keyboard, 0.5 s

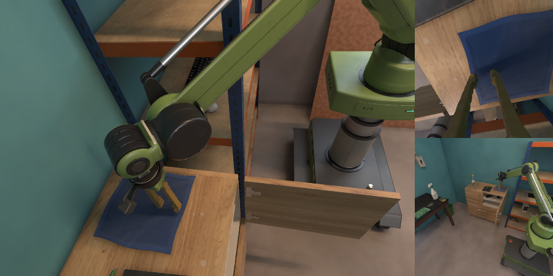R -182 602 288, 2 100 5, -97 1 25, 33. Camera 1442, -10 76 64, 99 13 0

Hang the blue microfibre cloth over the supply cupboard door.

> f13
